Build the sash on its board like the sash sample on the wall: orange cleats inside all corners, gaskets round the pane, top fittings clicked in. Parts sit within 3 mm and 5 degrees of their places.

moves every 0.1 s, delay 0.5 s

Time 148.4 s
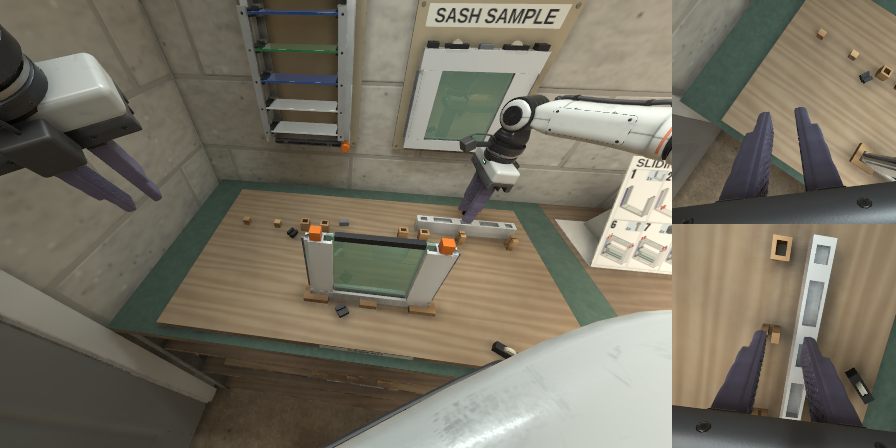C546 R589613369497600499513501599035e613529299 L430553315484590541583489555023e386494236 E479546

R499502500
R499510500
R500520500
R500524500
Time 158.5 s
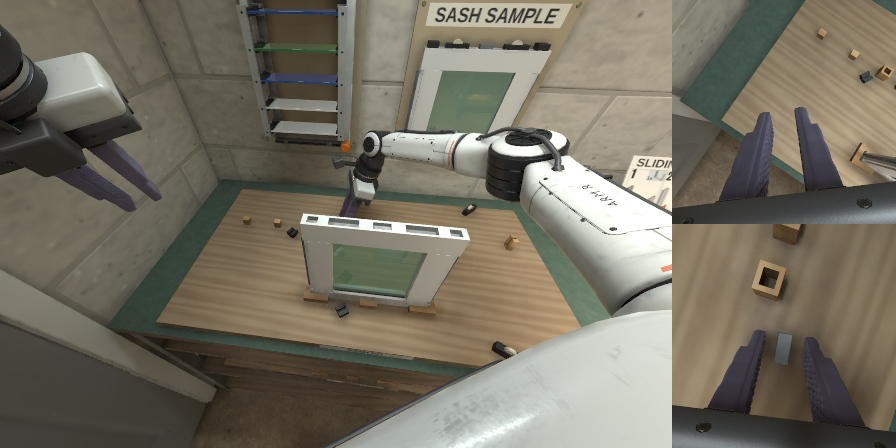C546 R504632382471596499496500600028e564545323 L430553315484590541583489555023e386494236 E479546

R500489497
R501476493
R505465482500501500500e528472497
R507460470500502501500
R508458465499503501500
R508458463499503500500
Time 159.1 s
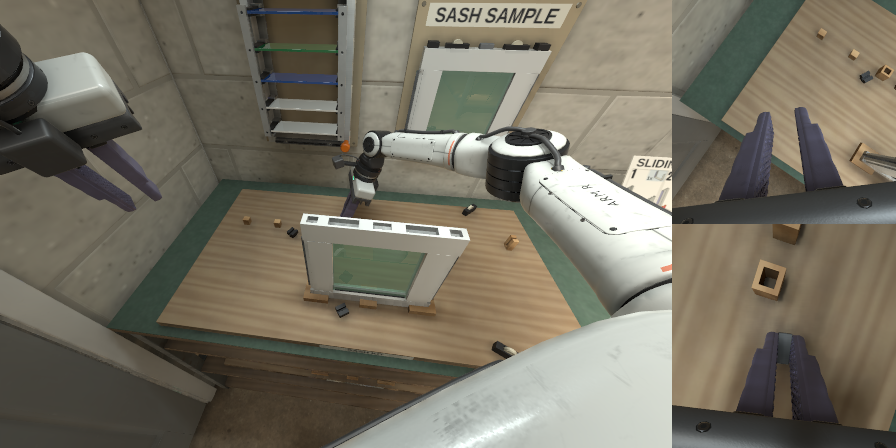C546 R504632382471596499496500600013e564545323 L430553315484590541583489555023e386494236 E479546

R508458463499503500500
R508458463499503500500e527478485
R508458463498502500500e525480484
R508458462498502500500e523485484
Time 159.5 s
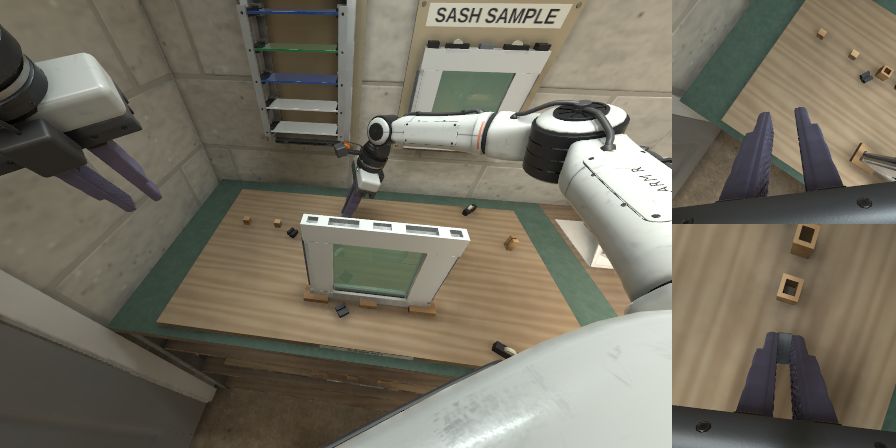C546 R506618374470595501498499600013e577535322 L430553315485590541583489555023e386494236 E479546

R508458463499503500500e520485484
R508458463499503499500
R508458463499503499500
R508459463499503500500
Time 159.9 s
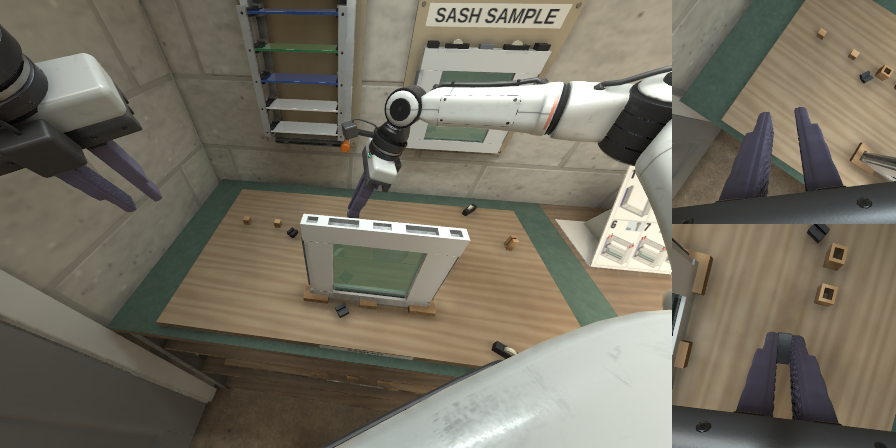C546 R509599358470595502503499600013e591525315 L430553315485590540583489555023e386494236 E479546

R509465461499503500500
R509474461499503500500
R506488470
R503500482499501500500
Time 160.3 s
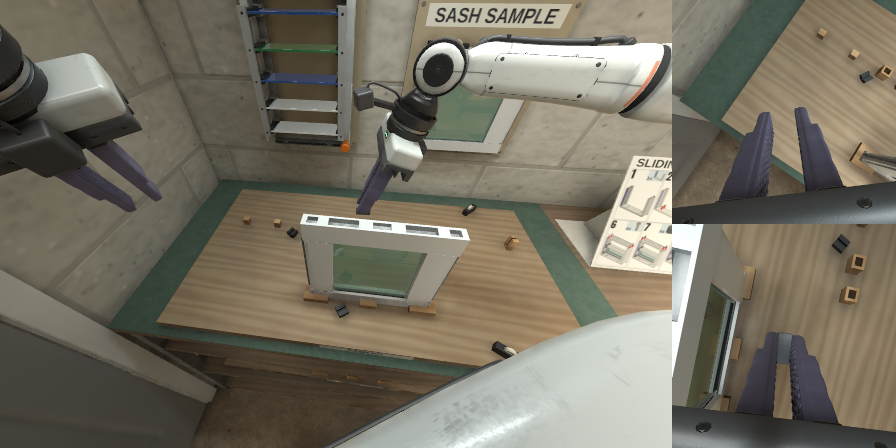C546 R512581342470595503508499600013e601518308 L430553315485590541583489555023e386494236 E479546

R501503492
hold
hold
R500500500
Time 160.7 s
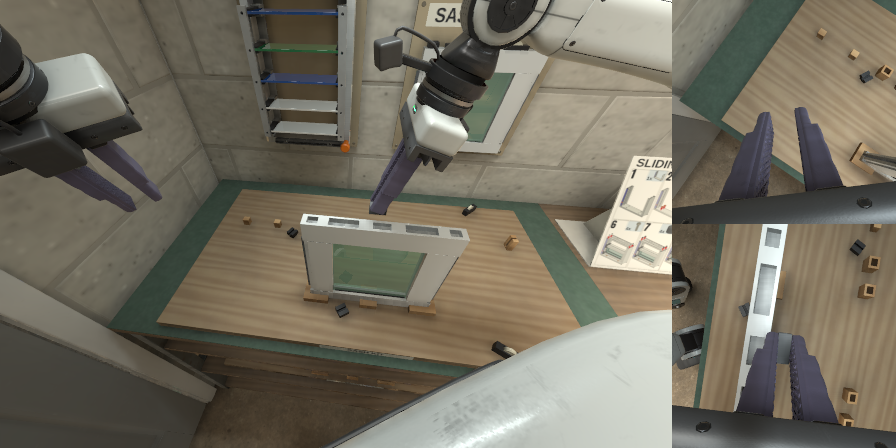C546 R516566325470595505513499599013e607515301 L430553315485590541583489555023e386494236 E479546

hold
R500503499e500497498
R500505499
R500505499
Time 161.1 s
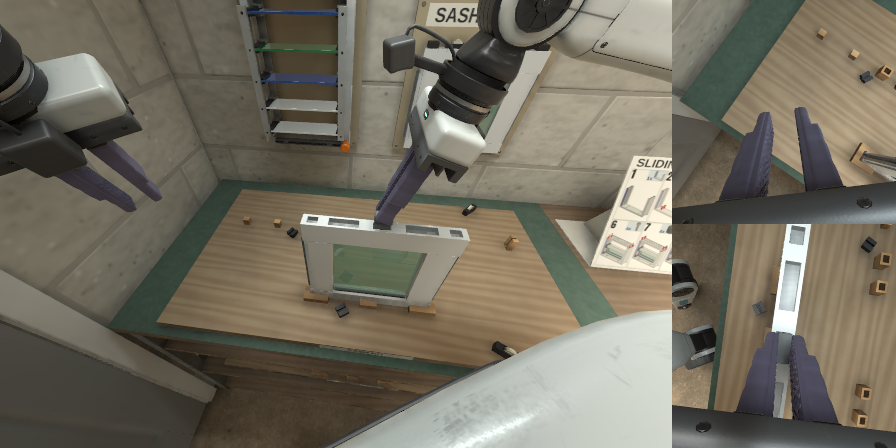C546 R517566320470595504514500599013e609516300 L430553315485590541583489555023e386494236 E479546

R500505500
R500505500
R500505500
R500505500
R500505500
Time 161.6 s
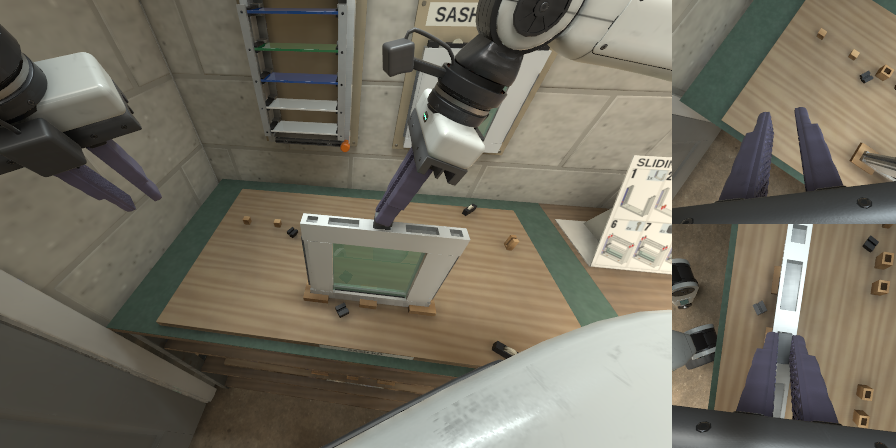C546 R517567320470595504513500599013e609515299 L430553315484590541583489555023e386494236 E479546

R500505500
R500507500
R500509500499500499500
R500511500
